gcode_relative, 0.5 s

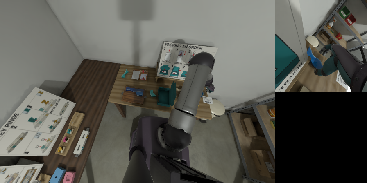R 546 -387 857, 0 0 -100, 14 -99 0, 63, tips 15 8 125, 24 86 125, 6 86 125, -10 40 66, -22 39 60. Base. Camera 7 163 1633, 47 8 -88, 18 -98 0

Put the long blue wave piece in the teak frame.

G91 G1 X0.1 Y-0.1 Z-3.7 A-0.3 B0.2 C-0.2 S63.3
